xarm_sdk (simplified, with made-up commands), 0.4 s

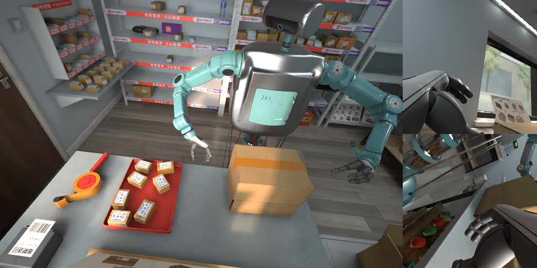R 287 -333 57, 42 0 -91, 0 100 0, 45, tips 15 17 124, 21 77 125, 4 77 125. L 458 223 253, 25 -93 -28, -80 -3 -60, 70, tips 15 -4 124, 21 -89 126, 4 -89 125. Base. Camera 935 -315 797, -75 -2 -66, -9 99 6
right.set_servo_cartesian([287.2, -332.6, 56.8, 179.9, 25.1, -179.8])
right.set_gripper_position(402)
right.move_thumb(15.0, 16.7, 124.4)
right.move_index(21.5, 77.1, 125.3)
right.move_middle(4.2, 77.2, 124.9)
left.set_servo_cartesian([458.1, 222.9, 253.2, -114.5, -48.4, -146.4])
left.set_gripper_position(620)
left.move_thumb(15.3, -4.1, 124.4)
left.move_index(21.3, -89.4, 125.6)
left.move_middle(3.9, -88.9, 125.2)
base.move(0.0, 0.0, 0.0)

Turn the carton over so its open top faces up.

right.set_servo_cartesian([290.5, -331.3, 60.5, 178.1, 24.0, -181.5])
right.set_gripper_position(424)
right.move_thumb(15.0, 13.6, 124.4)
right.move_index(21.5, 80.1, 125.2)
right.move_middle(4.2, 80.2, 124.9)
left.set_servo_cartesian([457.5, 222.2, 252.7, -114.5, -48.4, -146.4])
left.set_gripper_position(624)
left.move_thumb(15.5, -3.8, 124.4)
left.move_index(21.2, -88.8, 125.6)
left.move_middle(3.9, -89.1, 125.2)
base.move(0.1, -0.3, 0.0)
